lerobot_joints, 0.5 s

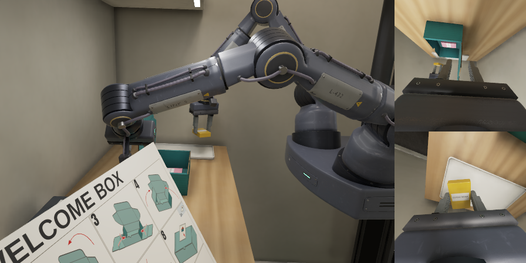R joints -6 33 -32 104 -13 36 59, 443 -372 912, 4 -11 -99, 94 35 0, 49. L joints 2 68 1 42 29 77 -104, 654 56 971, -6 -76 -64, 100 -8 -1, 40. Torso joints 550. Base. Camera 559 813 1222, -8 -96 -26, -100 7 4
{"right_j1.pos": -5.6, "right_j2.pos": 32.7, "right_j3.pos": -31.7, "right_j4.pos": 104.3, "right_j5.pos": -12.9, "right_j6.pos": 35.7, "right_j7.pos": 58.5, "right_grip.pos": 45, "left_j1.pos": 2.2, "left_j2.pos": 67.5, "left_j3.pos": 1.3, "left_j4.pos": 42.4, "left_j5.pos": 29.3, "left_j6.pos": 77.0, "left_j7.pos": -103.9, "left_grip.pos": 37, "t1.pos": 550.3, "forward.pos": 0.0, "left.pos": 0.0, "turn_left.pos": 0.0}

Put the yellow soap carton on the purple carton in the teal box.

{"right_j1.pos": -10.8, "right_j2.pos": 33.6, "right_j3.pos": -25.9, "right_j4.pos": 103.6, "right_j5.pos": -16.5, "right_j6.pos": 36.9, "right_j7.pos": 50.9, "right_grip.pos": 40, "left_j1.pos": 2.2, "left_j2.pos": 67.5, "left_j3.pos": 1.3, "left_j4.pos": 42.4, "left_j5.pos": 29.3, "left_j6.pos": 76.9, "left_j7.pos": -103.9, "left_grip.pos": 37, "t1.pos": 550.3, "forward.pos": 0.1, "left.pos": -0.2, "turn_left.pos": 0.0}
